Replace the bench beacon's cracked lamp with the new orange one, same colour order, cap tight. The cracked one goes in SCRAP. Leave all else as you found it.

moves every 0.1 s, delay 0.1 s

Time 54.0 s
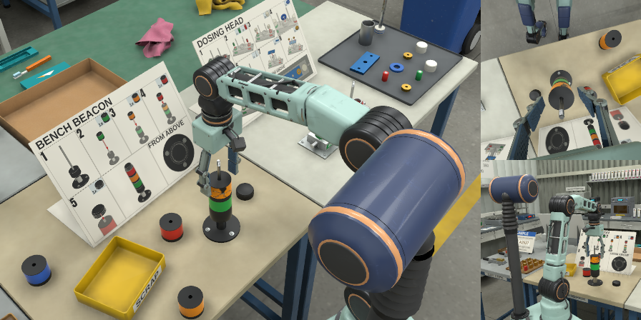C544 R488727467500600500433500426080e553643409

R500506500
R499502500
hold
hold
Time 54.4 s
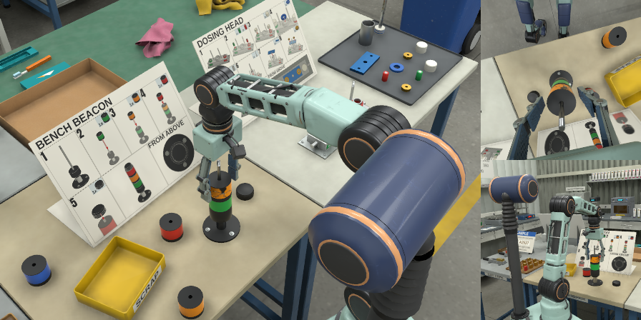C544 R488730467500600500433500426080e553643409

R500500500500500500464
hold
hold
hold
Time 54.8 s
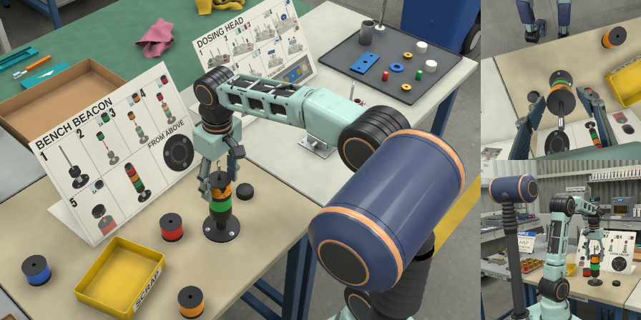C544 R488730467500600500433500426069e553644409

hold
hold
hold
R500496500
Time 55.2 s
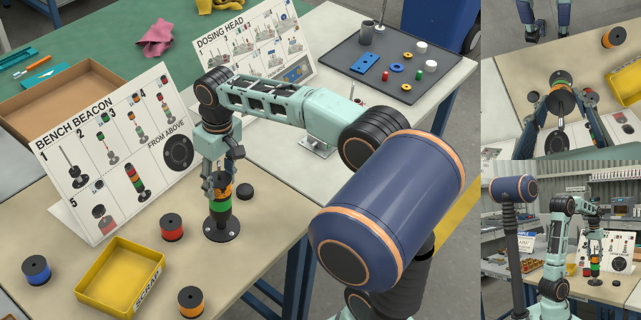C544 R488730467500600500433500426055e553644409

R500490500
R500478500
R500465500
R500455500
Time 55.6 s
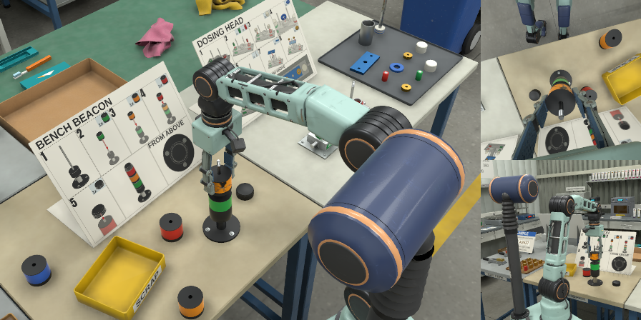C544 R488720467500600501433500426055e554643408

R501450500
R501452500
R500455499
R491467494
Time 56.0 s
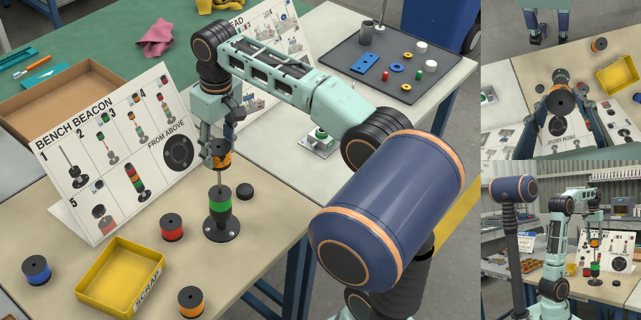C544 R488699467500600501433500426055e553643409

R477480484
R465492476
R460501473
R459510473
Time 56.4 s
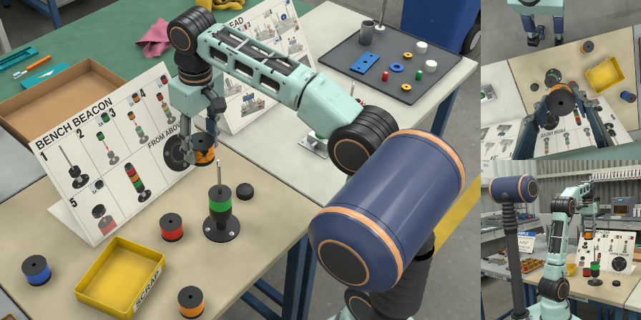C544 R477694459500600501433501426055e549645411

R460518473
R463525475
R466531477
R468535478
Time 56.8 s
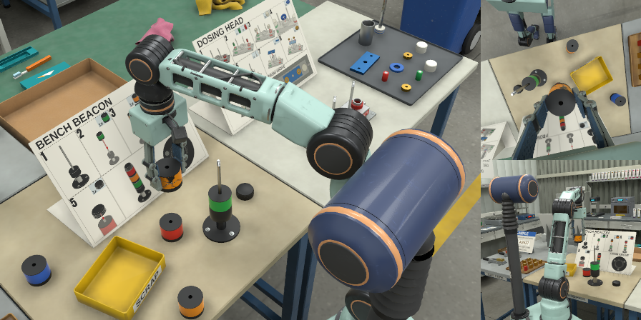C544 R460703447500600501433501426055e540647412

R470536479
R470537479
R470536479
R470537479
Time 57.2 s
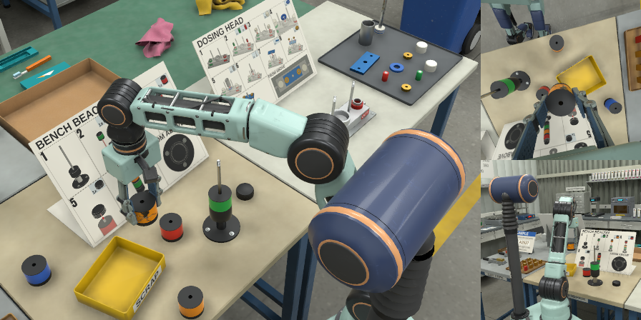C544 R446719438501600501433501426055e532651413

R471538480
R476538484
R483537488
R490533493
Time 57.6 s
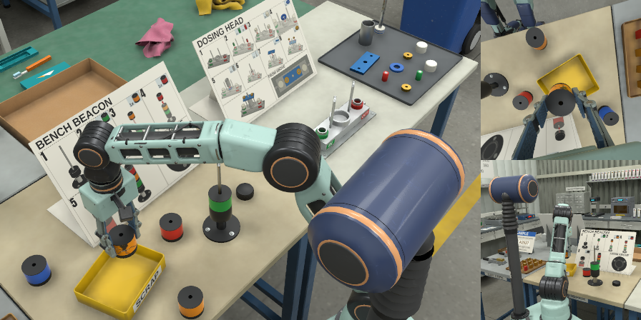C544 R434738429501600501433501426055e520657414

R495528496
R498520499
R499512500
R500506500
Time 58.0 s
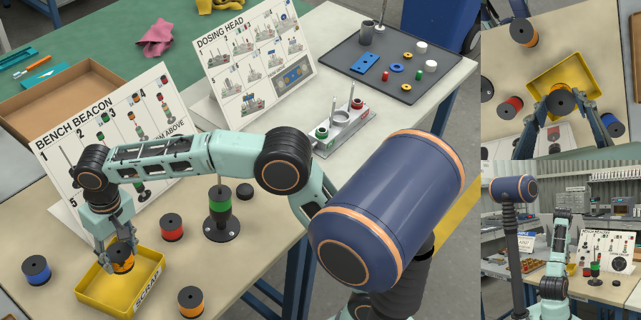C544 R433747428500600501433501425055e518659414

hold
hold
R500500500
R500504500
R501509500
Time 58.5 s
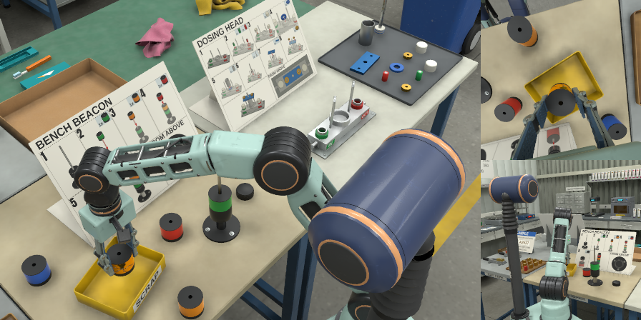C544 R433748428500600501433500425055e518659414

R501516500
R500521500
R499521500
R500517500
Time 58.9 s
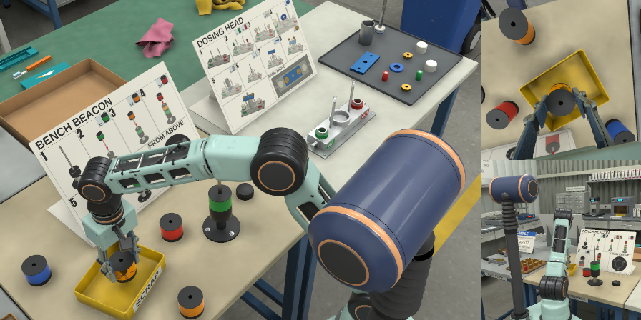C544 R433757428500600501433501425055e516661415

R500511500
R500506500
R500503500
hold
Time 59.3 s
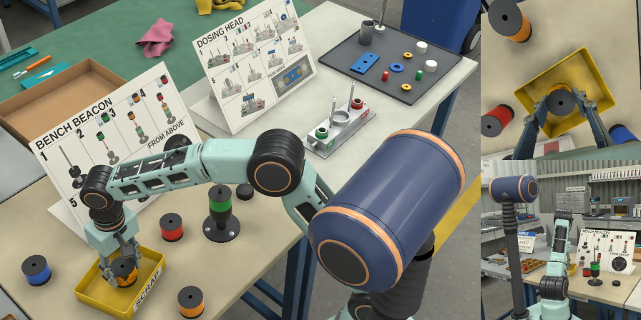C544 R433760428500600501433500425055e515662415

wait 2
R500501500
R500502500499500500500
R501504500
R500504500
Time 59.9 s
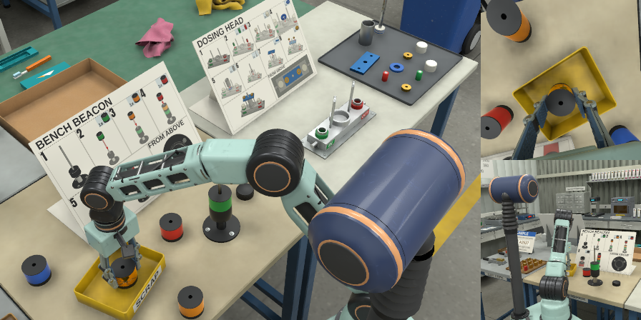C544 R433761428500600500433500425055e515662416

R500504500
R500504500
R500500500
hold
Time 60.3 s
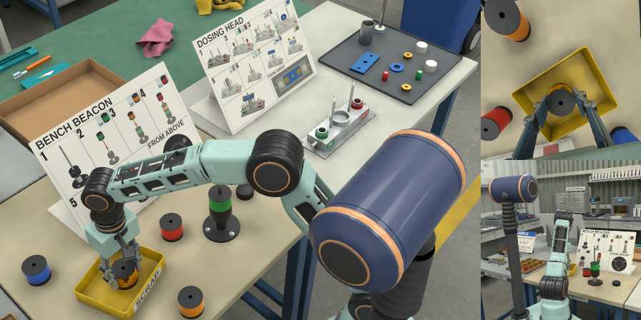C544 R433762428500600500433500425055e514662416

hold
hold
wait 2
R500500500500500500525
hold
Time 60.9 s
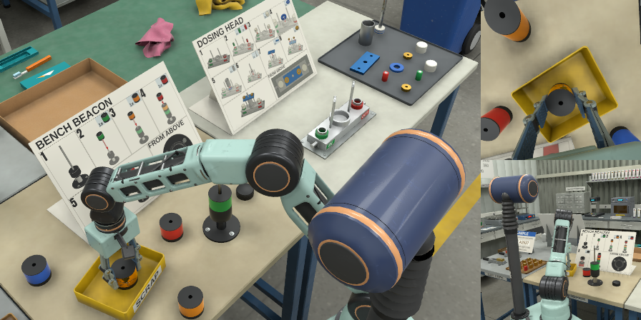C544 R433762428500600500433500425056e515662416

hold
hold
hold
hold
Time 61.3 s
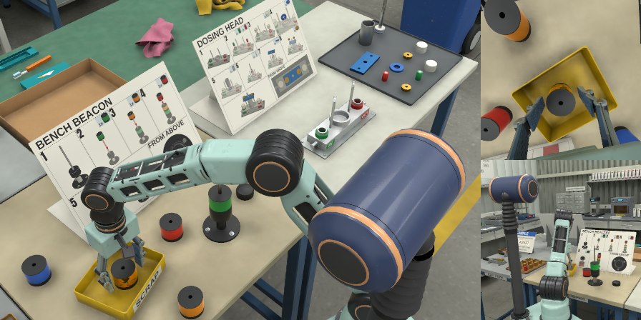C544 R433762428500600500433500425080e515662416

hold
R500496500
R500489500
R500478500
R501468500
R505463498
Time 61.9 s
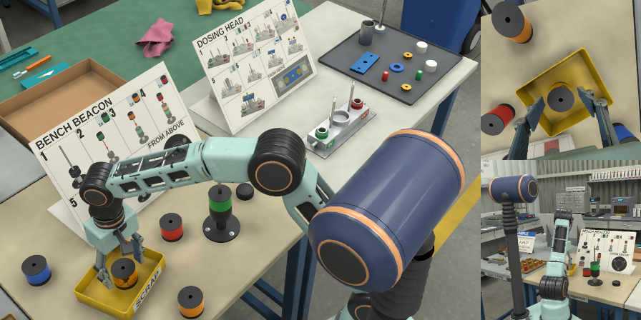C544 R433755428500600500433500425080e517660415

R511466495500500499500
R522475489
R534488483
R541496480
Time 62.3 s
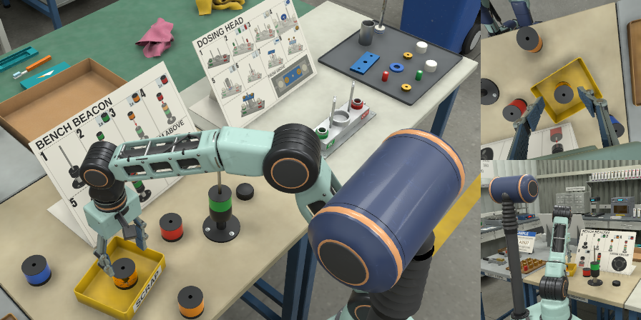C544 R440742425500600500433500425080e527652411

R544500479
R544501479
R542501480
R538505482500500499500
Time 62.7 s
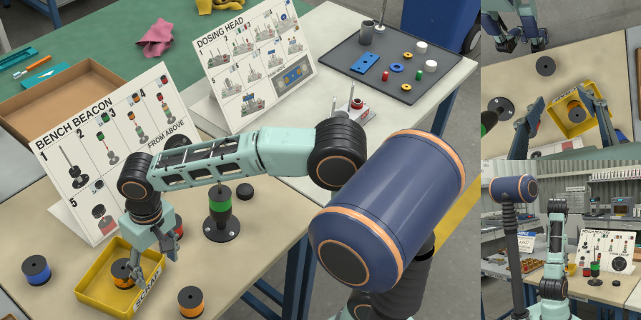C544 R457742417500600500433500426080e540646404

R532509485
R522513489
R512516494
R505515498
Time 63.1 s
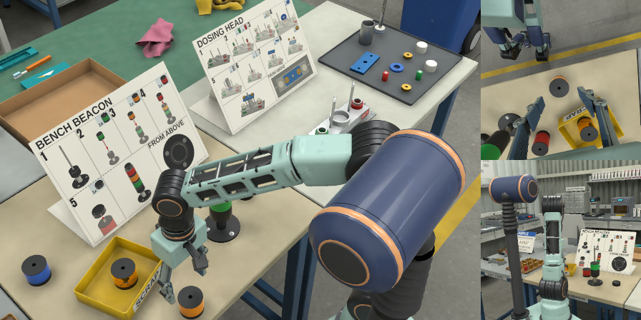C544 R472747410500600500433500426080e552642398

R501510500
R500505500
R500502500
hold
